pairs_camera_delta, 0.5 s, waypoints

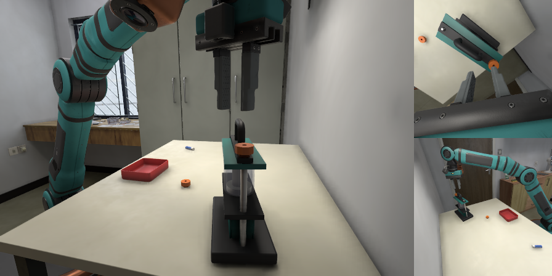R 40 -52 304, 2 98 22, 72 14 -68, 31. Camera 1090, -2 -98 -22

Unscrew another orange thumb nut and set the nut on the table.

position x=+11 y=+17 z=-22 rotation rx=+0.4 ry=+12.4 rz=+2.8
